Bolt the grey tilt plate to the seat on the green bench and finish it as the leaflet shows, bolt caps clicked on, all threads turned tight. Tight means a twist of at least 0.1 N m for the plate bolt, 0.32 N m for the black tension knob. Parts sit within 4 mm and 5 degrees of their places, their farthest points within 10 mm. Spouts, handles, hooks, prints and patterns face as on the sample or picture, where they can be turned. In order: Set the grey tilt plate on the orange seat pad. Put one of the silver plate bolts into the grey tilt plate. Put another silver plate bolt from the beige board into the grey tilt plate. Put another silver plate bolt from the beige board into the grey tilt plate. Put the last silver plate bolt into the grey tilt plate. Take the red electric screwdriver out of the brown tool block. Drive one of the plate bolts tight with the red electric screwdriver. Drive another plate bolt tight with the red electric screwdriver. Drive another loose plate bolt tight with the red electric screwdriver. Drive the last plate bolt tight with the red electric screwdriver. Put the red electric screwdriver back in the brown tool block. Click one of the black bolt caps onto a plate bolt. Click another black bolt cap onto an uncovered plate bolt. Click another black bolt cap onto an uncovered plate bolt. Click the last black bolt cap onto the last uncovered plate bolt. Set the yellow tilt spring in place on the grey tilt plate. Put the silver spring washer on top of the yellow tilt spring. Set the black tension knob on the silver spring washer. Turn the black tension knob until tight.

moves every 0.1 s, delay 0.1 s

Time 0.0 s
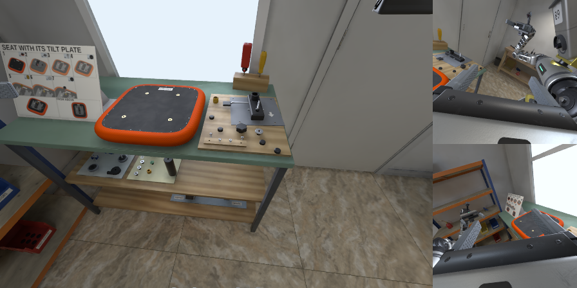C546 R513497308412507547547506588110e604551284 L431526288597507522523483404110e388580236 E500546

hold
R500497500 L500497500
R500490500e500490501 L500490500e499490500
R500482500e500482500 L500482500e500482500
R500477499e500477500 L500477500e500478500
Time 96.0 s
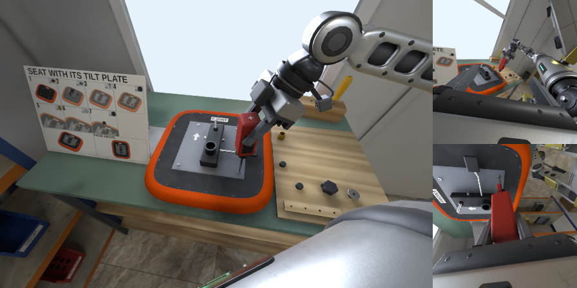C550 R514570315454588493515500401042e608535300 L415525261583507555556483419110e395580197 E479550

R500511500
hold
hold
hold
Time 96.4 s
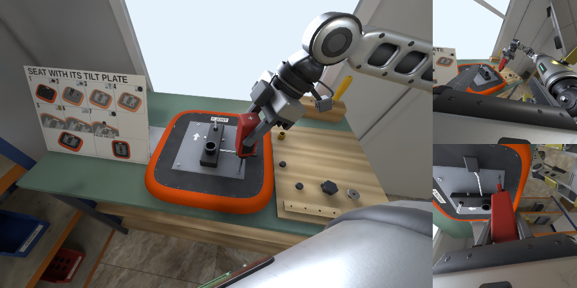C550 R514571315454588493515500401042e608535300 L415525261583507556556483419110e394580197 E479550

hold
hold
R499510501
hold
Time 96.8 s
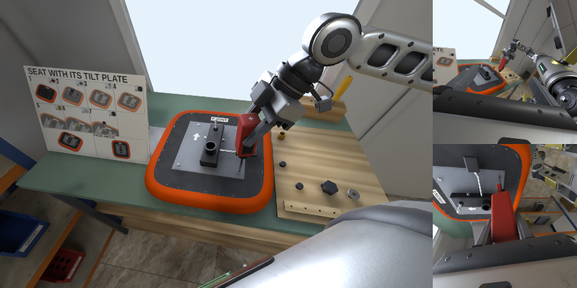C550 R514571315454588493515500401042e608535300 L415525261583507555556483419110e394580197 E479550

hold
R499510500
hold
hold
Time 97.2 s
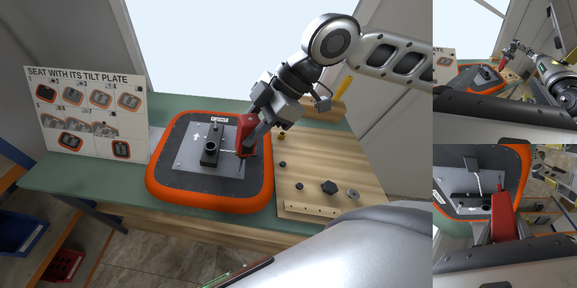C550 R514571315454588493515500401042e608535300 L415525261583507556556483419110e394580197 E479550

hold
hold
hold
R500510501
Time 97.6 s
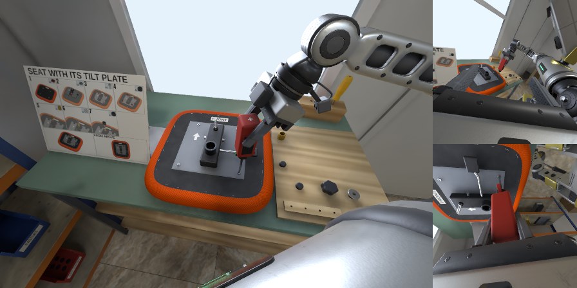C550 R514571315454588493515500401042e607535300 L415525261583507555556483419110e394580197 E479550

hold
hold
hold
R499510501
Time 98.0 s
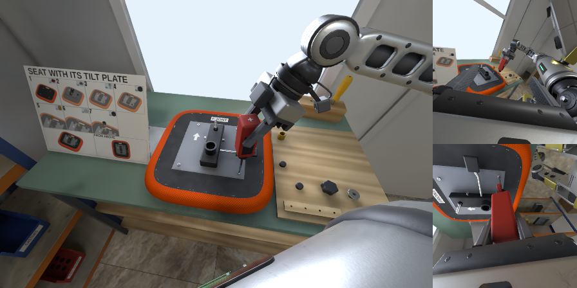C550 R514572315454588492517500401042e608535300 L415525261583507556556483419110e394580197 E479550

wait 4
R499511501
hold
hold
R500507499501499501500
R500503498502498501500
R500500497502497500500
R499496498502497500500
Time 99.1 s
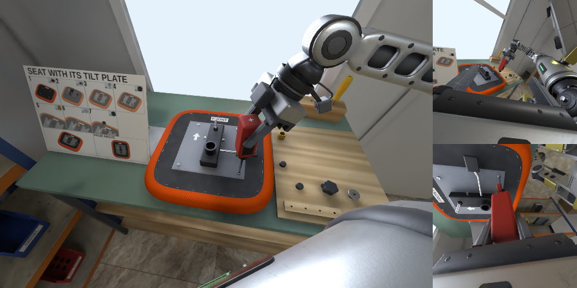C550 R514571314454588493518501402042e608535300 L415525261583507555556483419110e394580196 E479550

R500487499
R501479500
R505474505499503499500
R511473512498508498500
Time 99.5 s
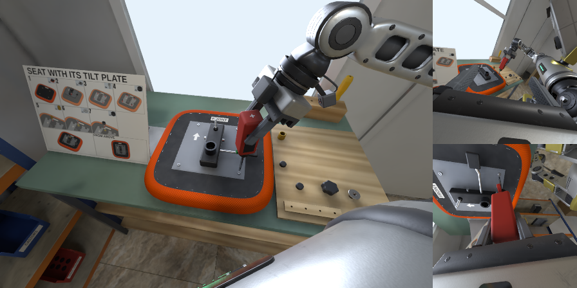C550 R514567314454588493521503402042e607534300 L415525261583507555556483419110e394579196 E479550

R520474522498515495500
R530477530497520493500
R535481536497522493500
R536485538497523494500
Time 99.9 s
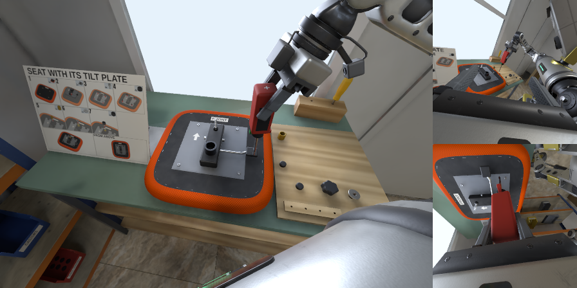C550 R522556323460591499500499400042e608531300 L415525261583507555556483419110e394580196 E479550

R537489539498523494500
R537492539499524494500
R538494539499524495500
R538495539500524496500
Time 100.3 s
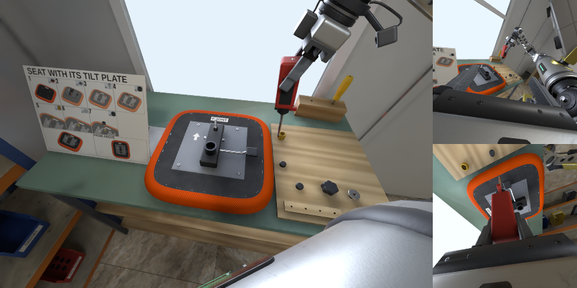C550 R538550340469595508466497406042e609529298 L415525261583507556556483419110e394580196 E479550

R539496540501524496500
R538497540501524496500e498498504
R538499540501524497500e497498505
R538500540502524497500e496499506
